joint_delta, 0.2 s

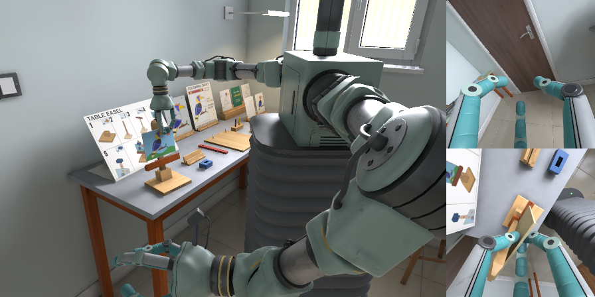R joints 82 53 -81 87 -125 112 39, 522 -344 999, -5 9 -99, -74 67 10, 0, tips 0 -10 146, 6 5 145, -5 4 146. L joints -44 103 -17 123 -55 -68 -98, 448 418 1020, 97 -22 -13, -22 -98 0, 51, tips 0 34 147, 29 -16 146, -29 -17 147. Torso joints 430. Base. Camera 301 804 1405, -2 -92 -39, -100 1 1

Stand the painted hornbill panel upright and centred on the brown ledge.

R491497502480509492488508t500516491i482489487m519487485 L500500499500500500500500t500500500i499499501m501501500 B500500500
